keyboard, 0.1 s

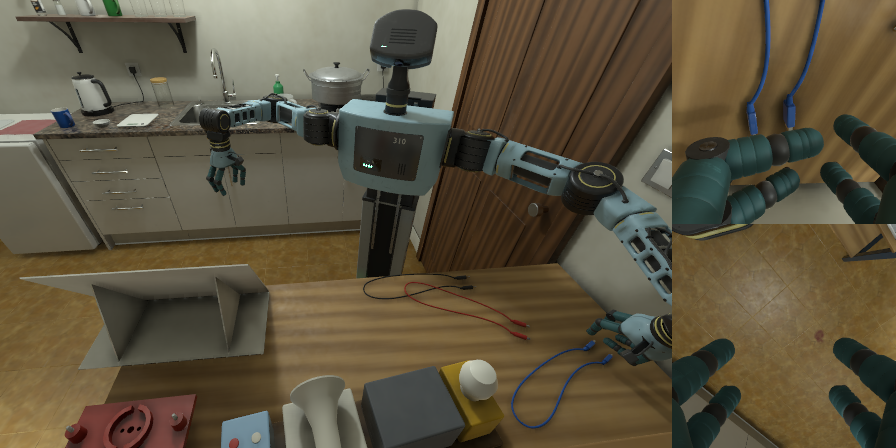R -357 525 895, -1 100 0, -56 0 -83, 64, tips 19 -40 131, 19 40 131, -19 40 131, -19 -39 131. L 638 617 372, 8 92 39, -48 -30 82, 11, tips 19 40 131, 19 13 111, -19 3 123, -19 34 131. Base. Camera 697, 1 61 79, 100 -2 0

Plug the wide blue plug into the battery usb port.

L> a3 f14 w1 q2 j3 x1
